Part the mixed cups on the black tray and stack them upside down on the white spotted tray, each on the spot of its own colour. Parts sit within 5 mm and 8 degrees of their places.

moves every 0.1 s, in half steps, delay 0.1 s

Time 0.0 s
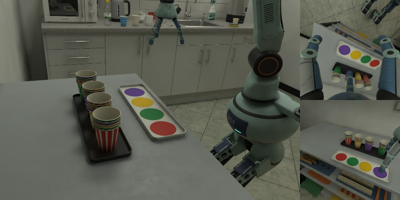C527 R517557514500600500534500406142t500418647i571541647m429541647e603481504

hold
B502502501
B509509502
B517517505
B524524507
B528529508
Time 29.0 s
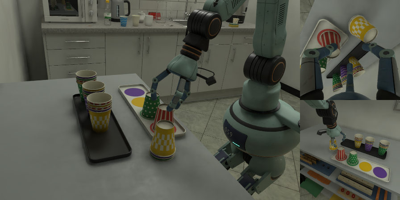C527 R520584411467591477426460447070t500456647i537521646m463521646e600480473

R510510430497486499500
R506506455497490499500
R503502477
R501502493
hold
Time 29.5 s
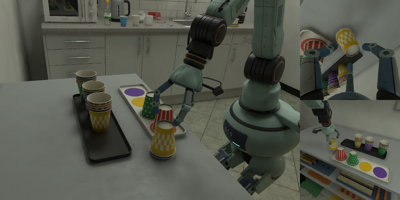C527 R521586397469592474431460440070t500456647i537521646m463521646e594482466

hold
R501520502
R501540502t500505500i496498500m504498500
R500544500
R500532500t500505500m504498500
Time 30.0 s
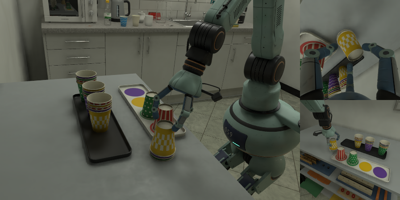C527 R521590398469592474431460440069t500457647i537521646m463521646e592483465

R501518502t500505500i496498500m504498500
Rt500502500i498499500m502499500
R500500500t500503499i496498499m504498499
Rm504498499
R500496500t500503499i495497499m505497499
R500478500t500502500
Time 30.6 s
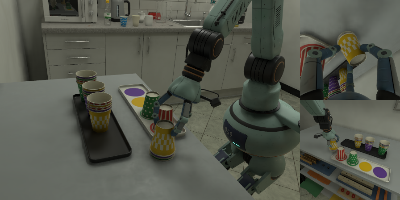C527 R521594398469591474431460440057t500465646i533518646m467518646e590484463

R502452499
R502424499500506500500i496499500
R502406504500512500500
R495410528501516497500t500498501i498501501m502501501
R488426556501518497500
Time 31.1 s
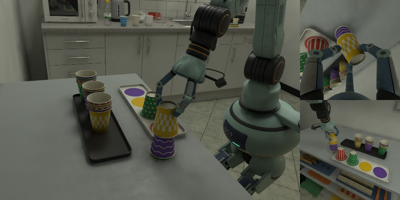C527 R522577398468591475428459444054t500467646i532517646m468517646e596481469

R480458582502520499500
R479486598502520499500m503500500
R477500603502518499500i497500500
R476504606502518499500i497500499m503500499
R476504606502520499500m503500499
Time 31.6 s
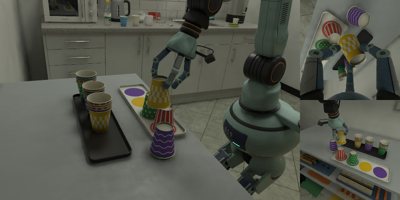C527 R517569420466592481419461456056t500465647i532518647m468518647e606478477

R475504604502520499500i496499499
R476504606503520501500m504499499
R476504606501520502500
R477504603501520502500
R477508603503518501500i496499499
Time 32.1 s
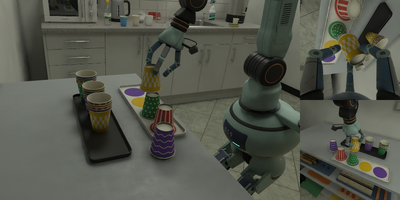C527 R510570451463592487412460473055t500465647i531518647m469518647e612477478

R477526599503518501500m504499499
R478546587503520501500
R484568562501520502500i496499499
R492584535501516502500m504499499
R497576512501512502500
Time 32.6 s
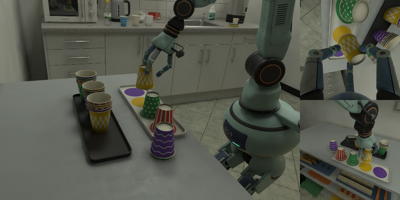C527 R505581473460592494409460489055t500465647i531518647m469518647e607478476

R501552502501510502500
R502526499i496499499m504499499
hold
hold
R500500500i496499500m504500500
R500504500
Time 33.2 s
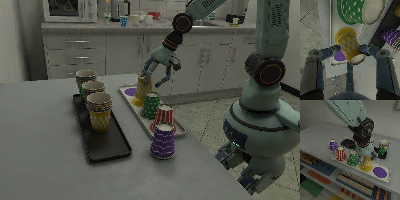C527 R505590474459591497409459494054t500465647i531517646m469517646e600479475

R499516498501500502500
R500526496499500503500m505499499
R500528496499500503500
R499522498t500495499i501503499m500502499
R499512498t500493500i503504500m497503500
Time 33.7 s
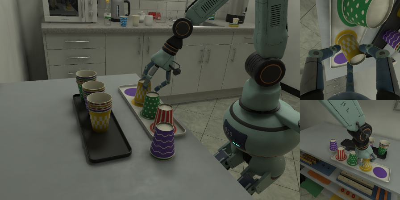C527 R505595473458591497410458494054t500465647i531517647m470518647e597480475

Ri504504499m496504499
Ri504503500m496503500
Ri503501500m496501500
hold
hold
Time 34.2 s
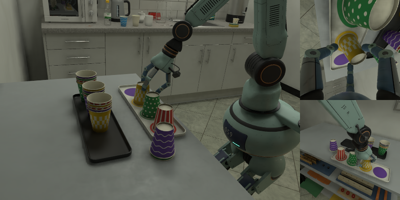C527 R505597473458591497410458494066t500458647i535522646m465521646e596480475

hold
R501480497500496500500
R503456492500490500500
R509438472499484498500
R514434448501480497500t500499500i502500500m498501500
R517454422501480497500
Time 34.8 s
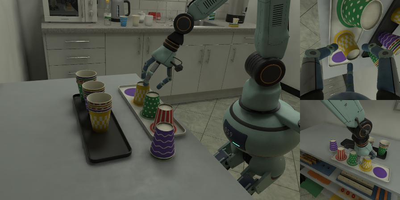C527 R506588470458591493410458488067t500458647i536521647m464521646e602479475

R519478408501478497500
R522494400501478497500t500499500
R523500397499478498500
R523502397499478498500
R523502397499476498500
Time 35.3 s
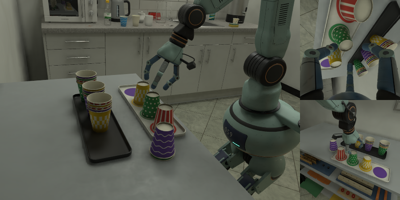C527 R511582449462592488413460471070t500457647i537521646m462522646e606478476

R523504397497476499500
R523504395497478499500
R523502395497478499500
R523504397498476501500
R521510402498478501500
